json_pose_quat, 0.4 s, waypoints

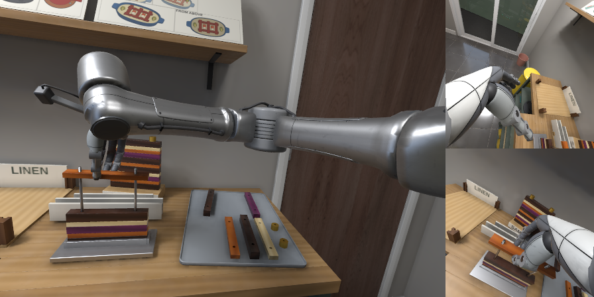R 718 -61 206, 13 11 -99, 83 -55 4, 19, tips 15 32 134, 25 67 136, 7 67 135, -11 67 131. L 575 230 370, 64 -49 -59, -36 -87 33, 104, tips 9 10 133, 25 -112 135, 7 -113 135, -11 -113 131. Base. Camera 195 89 386, 66 -72 -21, -72 -69 9
{"right": {"position": [0.718, -0.061, 0.206], "rotation": [0.020, -0.877, -0.472, -0.083], "gripper": 0.019, "thumb": [0.015, 0.032, 0.134], "index": [0.025, 0.067, 0.136], "middle": [0.007, 0.067, 0.135], "ring": [-0.011, 0.067, 0.131]}, "left": {"position": [0.575, 0.230, 0.370], "rotation": [0.233, 0.885, -0.100, 0.390], "gripper": 0.104, "thumb": [0.009, 0.010, 0.133], "index": [0.025, -0.112, 0.135], "middle": [0.007, -0.113, 0.135], "ring": [-0.011, -0.113, 0.131]}, "base": [0.000, 0.000, 0.000]}

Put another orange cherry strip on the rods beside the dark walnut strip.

{"right": {"position": [0.719, -0.062, 0.160], "gripper": 0.004, "thumb": [0.014, 0.049, 0.129], "index": [0.024, 0.058, 0.133], "middle": [0.006, 0.065, 0.134], "ring": [-0.011, 0.063, 0.130]}, "left": {"rotation": [0.233, 0.885, -0.101, 0.390]}}
